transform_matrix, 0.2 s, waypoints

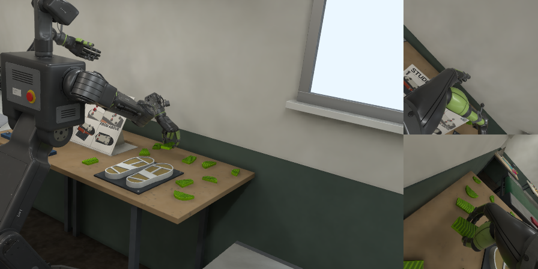R 605 -163 867, 0 0 -100, 10 -100 0, 37, tips 15 20 124, 24 71 125, 6 73 125, -10 41 57, -22 41 52. L 517 271 1263, 43 -89 -16, -78 -45 43, 96, tips 15 12 123, 21 -106 124, 4 -106 125, -13 -107 122, -28 -104 102. Base. Camera -969 -1342 1545, 80 51 -30, 56 -82 9
right matrix: 0.995 0.096 -0.002 0.605 0.096 -0.995 0.005 -0.163 -0.002 -0.005 -1.000 0.867; gripper: 0.037; thumb: 0.015 0.020 0.124; index: 0.024 0.071 0.125; middle: 0.006 0.073 0.125; ring: -0.010 0.041 0.057; little: -0.022 0.041 0.052
left matrix: 0.451 -0.784 0.426 0.517 0.060 -0.449 -0.891 0.271 0.890 0.428 -0.156 1.263; gripper: 0.096; thumb: 0.015 0.012 0.123; index: 0.021 -0.106 0.124; middle: 0.004 -0.106 0.125; ring: -0.013 -0.107 0.122; little: -0.028 -0.104 0.102
base: 0.000 0.000 0.000

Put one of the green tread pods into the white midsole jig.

right matrix: 0.991 0.131 -0.003 0.604 0.131 -0.991 0.004 -0.164 -0.002 -0.004 -1.000 0.868; gripper: 0.022; thumb: 0.016 0.038 0.120; index: 0.023 0.062 0.123; middle: 0.006 0.063 0.122; ring: -0.010 0.042 0.056; little: -0.021 0.041 0.052
left matrix: 0.450 -0.785 0.426 0.517 0.059 -0.450 -0.891 0.271 0.891 0.426 -0.156 1.263
